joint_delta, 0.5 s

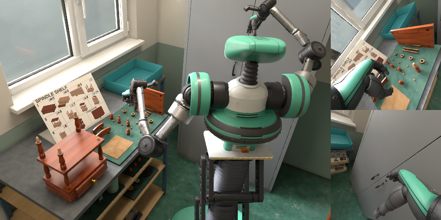R joints 113 37 -74 79 -103 94 -140, 556 -169 571, 0 0 -100, 100 0 0, 96, tips 15 -12 123, 21 106 124, 4 106 125, -13 107 122, -28 104 102. L joints -25 32 48 131 37 -89 16, 304 504 235, -3 3 -100, -88 -48 1, 37, tips 15 -21 125, 23 -72 126, 6 -73 125, -10 -40 66, -22 -39 60. Torso joints 365. Base. Camera -998 390 1112, 82 -4 -57, -3 -100 3

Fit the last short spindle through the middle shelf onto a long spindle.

L589527281427405580579499m500500500r500500500l500500500 B500500500
